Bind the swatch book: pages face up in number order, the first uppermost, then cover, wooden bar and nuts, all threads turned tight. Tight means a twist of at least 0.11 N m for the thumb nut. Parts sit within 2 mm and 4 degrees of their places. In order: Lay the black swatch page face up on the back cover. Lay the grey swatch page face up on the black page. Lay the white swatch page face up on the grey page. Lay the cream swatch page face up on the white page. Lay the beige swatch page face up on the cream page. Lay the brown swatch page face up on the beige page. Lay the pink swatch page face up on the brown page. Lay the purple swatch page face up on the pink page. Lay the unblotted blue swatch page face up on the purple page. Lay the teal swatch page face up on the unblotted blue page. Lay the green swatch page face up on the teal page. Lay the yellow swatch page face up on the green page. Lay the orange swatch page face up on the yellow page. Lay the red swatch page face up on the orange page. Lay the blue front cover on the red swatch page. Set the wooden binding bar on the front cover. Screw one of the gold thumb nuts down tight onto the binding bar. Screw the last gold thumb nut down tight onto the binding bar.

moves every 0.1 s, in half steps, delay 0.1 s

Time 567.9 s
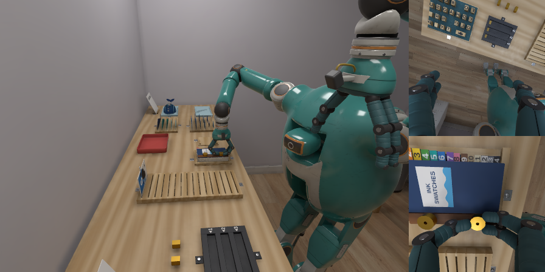C523 R520633498500600500600500506015t500483629i512517631m488515631e547541560 L566543343500600501466500594126t500575645i512426647m488426647e639495331

R498500500500554500500
R502500500502554500500i500488494
R500498502502556500500
R500500502500554500500
R500500502500540500500
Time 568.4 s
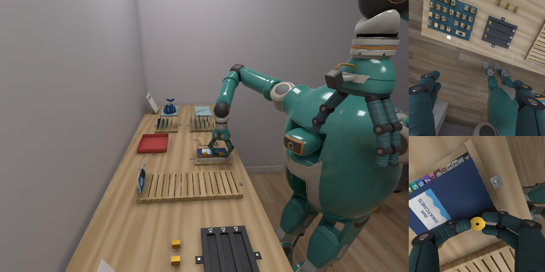C523 R520633498500600500590500456016t500483629i512516631m488515631e547541560 L566543343500600501466500594126t500575645i512426647m488426647e639496331

R500500500500494500500 L500500500
hold
hold
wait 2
R500500500500502500500
R500500500500506500500
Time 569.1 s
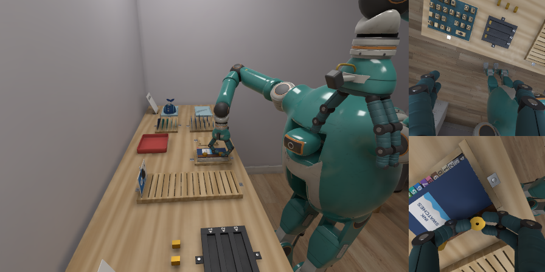C523 R520633498500600500591500458015t500483629i512516631m488515631e547541560 L566543343500600501466500594126t500575645i512426647m488426647e639496331

R500500500500510500500
R500500500500510500500
R500500500500510500500
R500500500500510500500
R500500500500498500500
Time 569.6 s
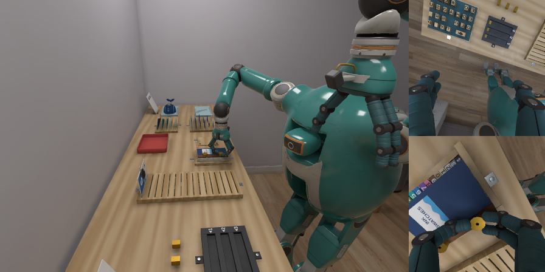C523 R520633498501600500587499451016t500483629i512516631m488515631e547541560 L566543343500600501466500594126t500575645i512426647m488426647e639496331

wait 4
Rt500508496i500492495m500493496
Rt500502499i500497499m500498499
Rt500499500i500501500m500501500
Rt500497500i500503500m500502500
Rt500496500i500504500m500504500
Rt500495500i500505500m500506500
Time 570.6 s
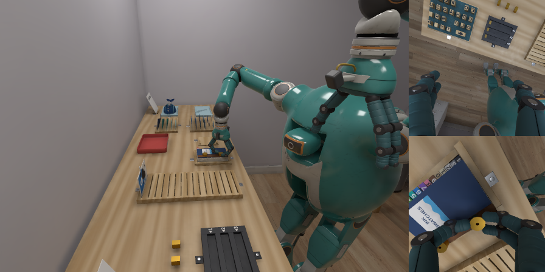C523 R520633498501600500588499452019t500481629i512518631m488516631e547541560 L566543343500600501466500594126t500575645i512426647m488426647e639496331

Rt500495500i500506500m500507500
hold
Ri500502499
hold
hold
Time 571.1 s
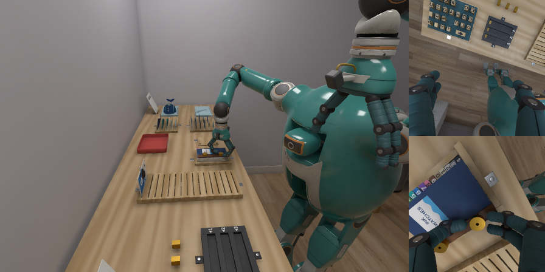C523 R520633498501600500588499452031t500475629i512523630m488524631e547541560 L566543343500600501466500594126t500575645i512426647m488426647e639496331

hold
R500498500
R500494500
R500490500t500497500i500503500m500503500
R500482500
R498468500t500496500i500504500m500504500
R491444506t500492504i500511506m500511506
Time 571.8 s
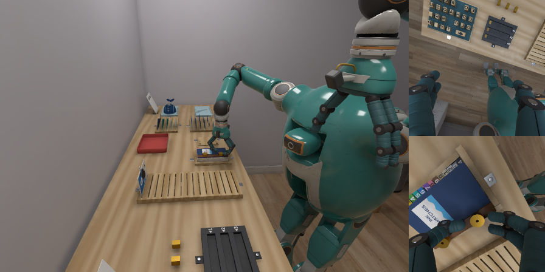C523 R520628498501600499588499452037t500472629i512526630m488526631e549539560 L566543343500600501466500594126t500575645i512426647m488426647e639496331

R481424515t500489511i500517515m500517515
R464426526t500485514m500514513
R448440537
R436458544t500494505
R429470547
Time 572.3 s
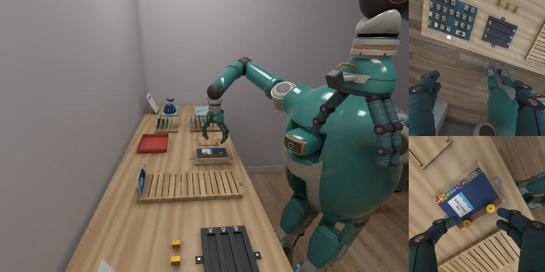C523 R508611506501600499588499452070t500456644i512543645m488543645e555533562 L566543343500600501466500594126t500575645i512426647m488426647e639496331

R429480549
R433490548
R438496543
R446498538
R451500533
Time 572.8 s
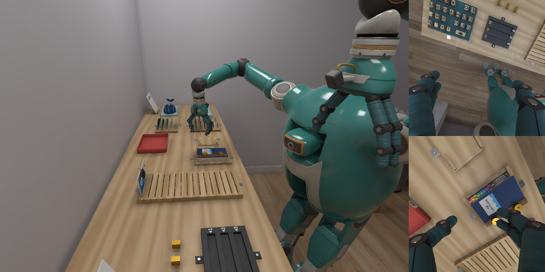C523 R491607519501600499588499452070t500456644i512543645m488543645e551535561 L566543343500600501466500594126t500575645i512426647m488426647e639496331

R460502529
R476502518
hold
hold
hold
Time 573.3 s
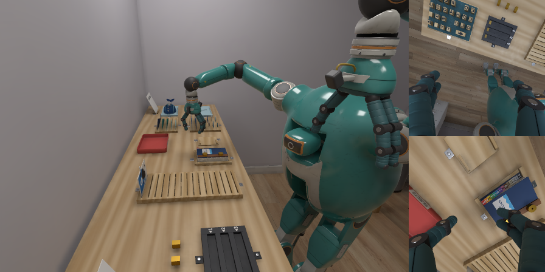C523 R485608523501600500588499452070t500456644i512543645m488543645e549537560 L566543343500600501466500594126t500575645i512426647m488426647e639496331

hold
hold
hold
hold
hold
